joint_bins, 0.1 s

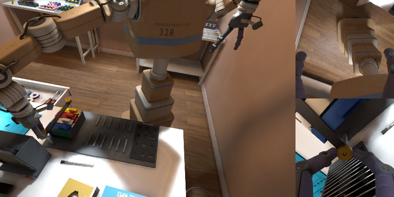R joints 45 71 -47 39 -79 -8 37, 259 -685 119, 0 0 -100, 97 25 0, 20, tips 0 -19 145, 0 18 146. L joints 143 20 -103 119 -69 45 -77, 281 144 438, 0 0 -100, 0 -100 0, 126, tips 0 75 146, 0 -74 147. Torso joints 570. Base. Camera 682 -431 689, -61 33 -72, 38 92 11

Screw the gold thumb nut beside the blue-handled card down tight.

128 128 128 128 128 128 128 11 128 128 128 128 128 128 128 128 128 128 128 128 128 255 128 128 128 128 128 128 128 128 128 128
